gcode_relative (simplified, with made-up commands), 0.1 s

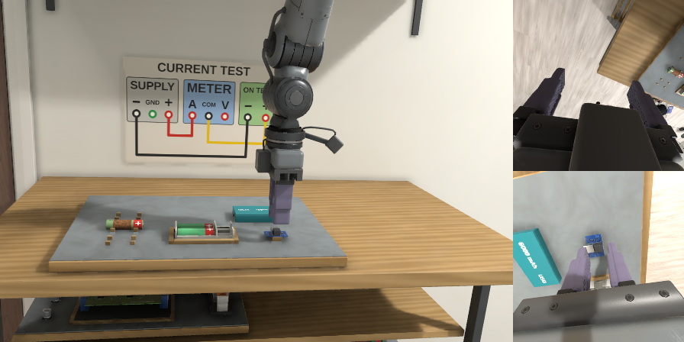R 215 -587 871, 0 0 -100, -97 25 0, 28. L 391 -34 1080, 0 0 -100, 0 -100 0, 94. Base. Camera -493 -211 1145, 88 -41 -24, -41 -91 6

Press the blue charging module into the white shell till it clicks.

T1 G91 G1 X-0.1 Y0.6 Z0.1
